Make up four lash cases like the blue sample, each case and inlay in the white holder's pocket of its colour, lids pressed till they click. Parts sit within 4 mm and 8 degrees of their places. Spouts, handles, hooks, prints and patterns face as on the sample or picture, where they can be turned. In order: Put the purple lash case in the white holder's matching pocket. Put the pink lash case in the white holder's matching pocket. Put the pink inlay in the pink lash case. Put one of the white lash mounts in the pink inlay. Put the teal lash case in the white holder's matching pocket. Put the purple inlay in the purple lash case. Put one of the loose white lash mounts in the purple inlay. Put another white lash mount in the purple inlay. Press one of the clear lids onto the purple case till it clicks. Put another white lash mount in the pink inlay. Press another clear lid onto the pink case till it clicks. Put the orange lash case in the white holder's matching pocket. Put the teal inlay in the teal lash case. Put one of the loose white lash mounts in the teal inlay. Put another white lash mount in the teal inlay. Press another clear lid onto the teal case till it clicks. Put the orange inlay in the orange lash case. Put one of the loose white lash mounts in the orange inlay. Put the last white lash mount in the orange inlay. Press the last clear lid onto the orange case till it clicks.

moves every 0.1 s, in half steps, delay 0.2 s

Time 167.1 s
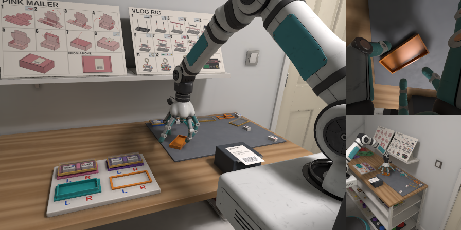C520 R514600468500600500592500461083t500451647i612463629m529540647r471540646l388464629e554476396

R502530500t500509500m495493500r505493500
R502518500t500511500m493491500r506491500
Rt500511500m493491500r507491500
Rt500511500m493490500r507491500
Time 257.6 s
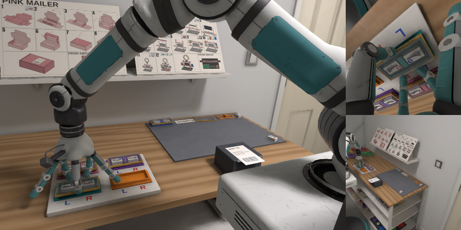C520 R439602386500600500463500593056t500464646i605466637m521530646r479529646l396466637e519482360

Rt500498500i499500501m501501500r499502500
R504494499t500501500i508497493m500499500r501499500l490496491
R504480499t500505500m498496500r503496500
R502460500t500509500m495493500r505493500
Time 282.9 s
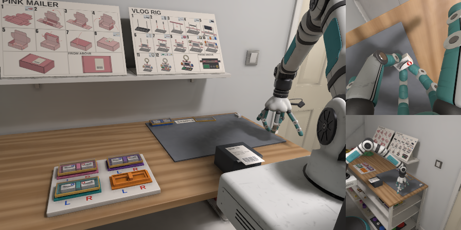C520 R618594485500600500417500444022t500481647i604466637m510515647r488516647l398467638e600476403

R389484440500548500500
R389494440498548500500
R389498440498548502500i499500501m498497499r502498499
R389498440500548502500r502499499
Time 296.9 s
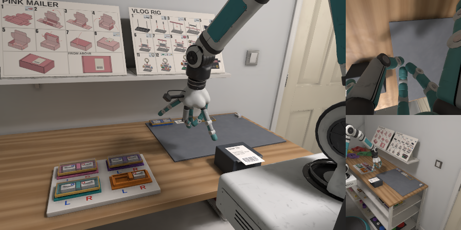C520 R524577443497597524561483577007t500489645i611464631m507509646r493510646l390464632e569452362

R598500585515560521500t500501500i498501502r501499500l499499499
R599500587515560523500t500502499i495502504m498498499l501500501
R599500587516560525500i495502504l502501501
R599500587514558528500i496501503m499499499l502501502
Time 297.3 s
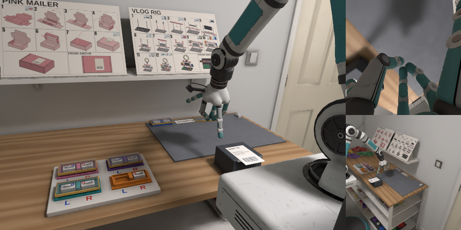C520 R544577462496593536591488541007t500489645i610464631m507509646r492510646l391464632e574452366

R599500587514558528500i495501503
R599500587515556530500t500498502i507498494m500501501r500501501l495498495
R599500587513556532500
R599500587513556534500i507498495m500501501l496499496
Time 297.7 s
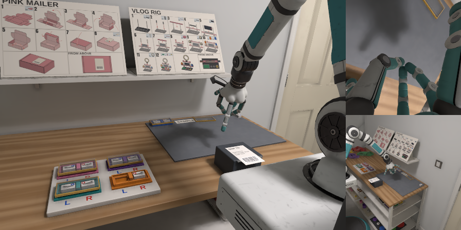C520 R565577481495589546600506498006t500490645i604466636m507508645r492509646l392465634e579455374

R599500587513554534500i503499498r501500500
R598500585514552536500
R598500585514552538500
R598500585514550538500
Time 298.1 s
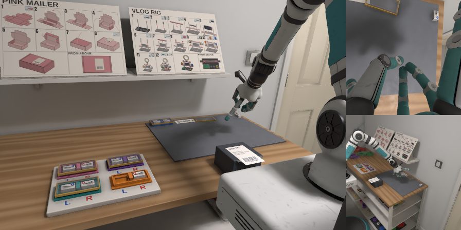C520 R586577500494583556586532461008t500488647i613463629m507510647r492510647l391465633e586460384

R596500586513550540500
R594500586513548542500
R594502586514546544500
R591510583513544542500
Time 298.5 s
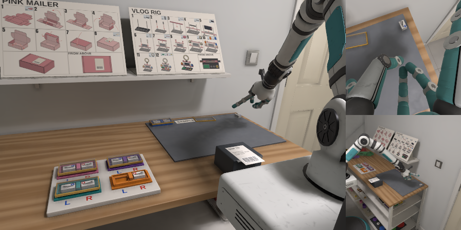C520 R607577519494575565553558438008t500488647i612464631m507510647r492510647l391465633e595468395

R581538573510538539500
R561568563509530533500
R511586551506518519500
R456586544
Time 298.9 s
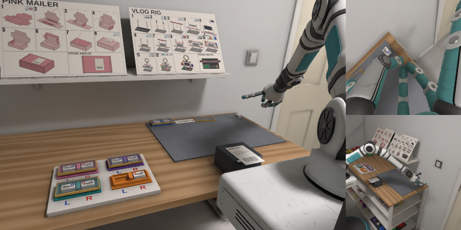C520 R625583536493568573513573433008t500488647i611464631m507510647r492510647l391465633e605482406

R412560548
R393530556
R398508557
R409502550
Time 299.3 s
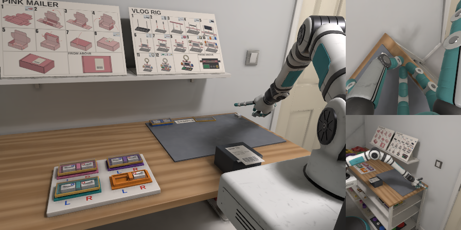C520 R615598547493566574506575434008t500488647i611464631m507510647r492510647l391465633e604497417

R421496544i502499498
R436496534
R458496523
R481498508i500500499
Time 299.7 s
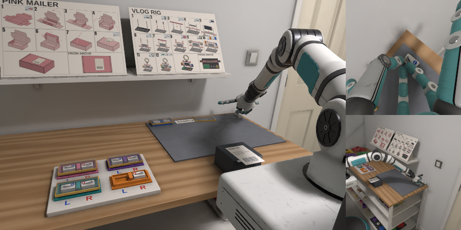C520 R597599558494566575506575434008t500488647i612464630m507510647r492510647l391465633e594506422

hold
hold
R500498498
R500498498i500500501
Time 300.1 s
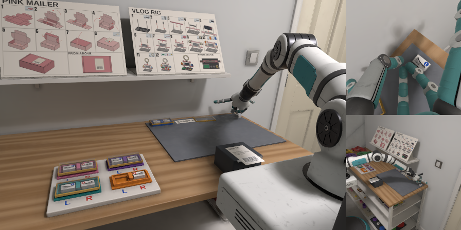C520 R593599560494566575506575434008t500488647i612464629m507510647r492510647l391465633e591509423

hold
R507498503502500502500i500500501
R519502514506500501500
R527504523511500502500
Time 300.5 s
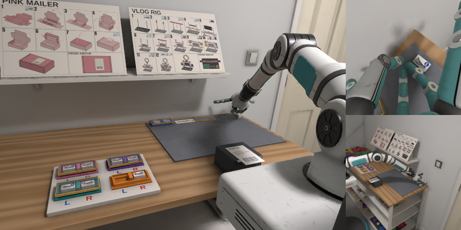C520 R593599560493566575506575434008t500488647i613463629m507510647r492510647l391465633e591509423

R530506526513500501500i501500499
R523508520510500500500
R510516508
R502516500i502499498
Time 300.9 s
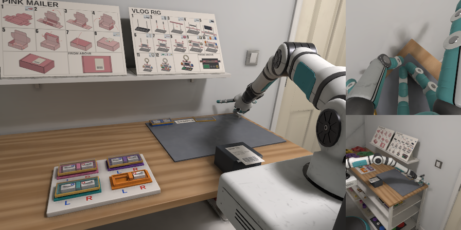C520 R599600566493561579505579439008t500488647i611464631m507510647r492510647l391465633e594515425

R500510498
R500504492496500501500
R502502479490500500500
R503500469484500499500
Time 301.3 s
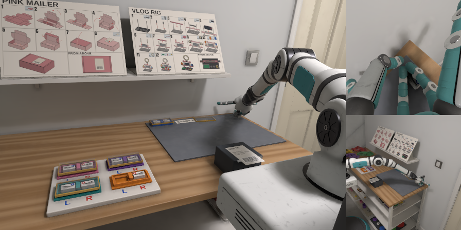C520 R599603567493560580505580440007t500488647i613463629m508509647r493508646l391465633e594519426

R506498462479500498500r501503501
R507498458475500497500m499502500
R509498455473500498500r501503501
R509498457473500498500r500503501
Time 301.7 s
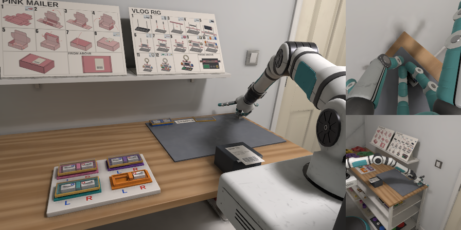C520 R600603560493570571506572430007t500488647i613463629m508509646r493508646l391465633e595515425

R507498458475500497500r500504501
R507498458475500497500
R507498458475500497500
R508498459475500497500r501504502
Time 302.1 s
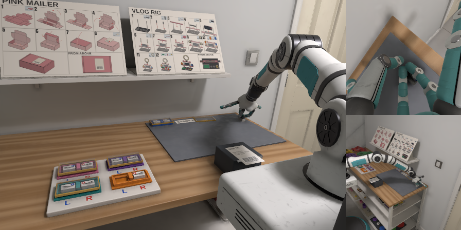C520 R602603551495582557507557418007t500488647i613463629m507509646r493508646l391465633e595510423

R506498460475500497500
R506498460475500497500
R506498460475500497500
R505498458475500497500r500500499
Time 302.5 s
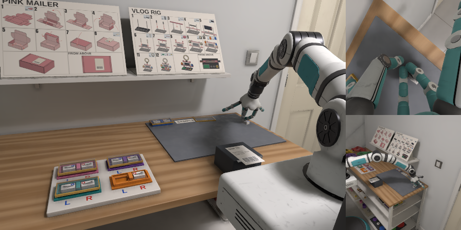C520 R603604542496591541508541409009t500488647i613463629m507510647r493511647l391465633e595508422

R507498458475500497500m500499500r500498499
R507498458473500498500
R507498458473500498500
R507500456477500499500
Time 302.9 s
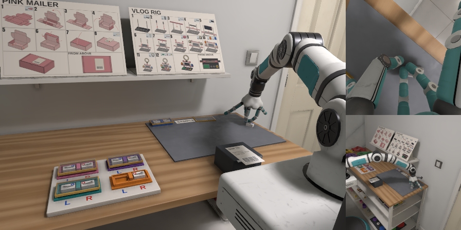C520 R605604533498597523508523403009t500488647i613463629m508510647r493511647l391465633e595508423

R506500454481500498500
R506490460487500499500
R502474479
R502468479
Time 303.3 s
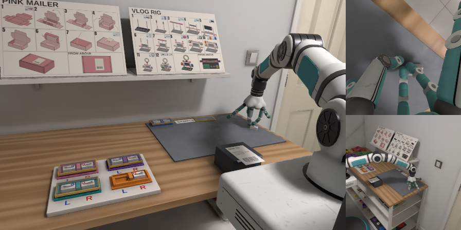C520 R606604523499600507508507401009t500488647i613463629m508510647r493510647l391465633e595509423

R502476463
R505484446
R505486440
R504488452
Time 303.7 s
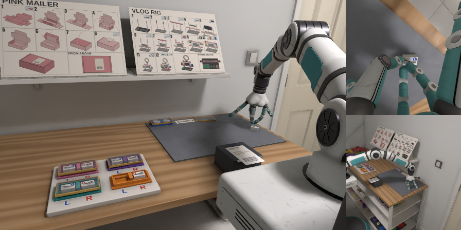C520 R607600517499600506509506401009t500488647i613463629m508510647r493510647l391465633e596501420

R501494477
R501498494
hold
hold
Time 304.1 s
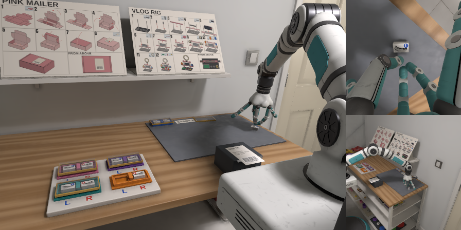C520 R608598509499600506509506401009t500488647i613463629m508510647r493510647l391465633e596491414

hold
hold
R497498497
hold
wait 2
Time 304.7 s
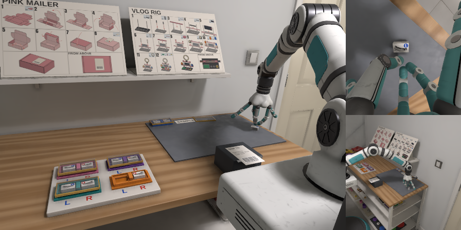C520 R608598509499600506509506401009t500488647i613463629m508510647r493510647l391465633e596491414

R500496500500484498500t500497500m501503500r499502500
R500496502500466498500t500493500m503506500r497505500
R500498502500448498500t500490500m505508500r495507500
R503498503499434496500t500489500m507509500r493509500
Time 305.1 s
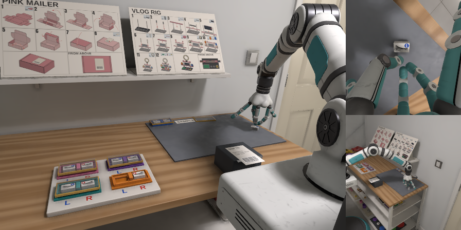C520 R608598509500600506517506402011t500486647i613463629m508511647r492511647l391465633e596491414

R503498505499426496500t500489500m507510500r493510500
R501498506499422496500t500489500m507510501r492510500
R501498506499422496500t500490500m507509501r493509500
R501498504499422496500m505506500
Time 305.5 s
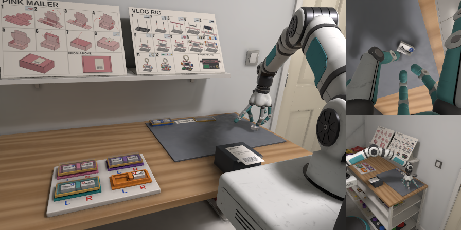C520 R608598511499600505561504421036t500473647i613463629m515521646r485521647l391465633e596493415

R501498506500422498500
R501496506500422498500
R503498505497422497500
R503498505497422497500
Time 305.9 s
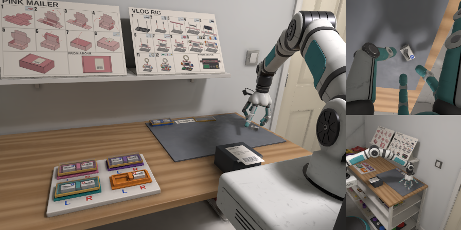C520 R608598512499600504595502468054t500465647i613463629m521528647r480528647l391465633e596495417

R501500504500422498500
R501498506500422500500
R501496506498422498500
R501498506498424498500
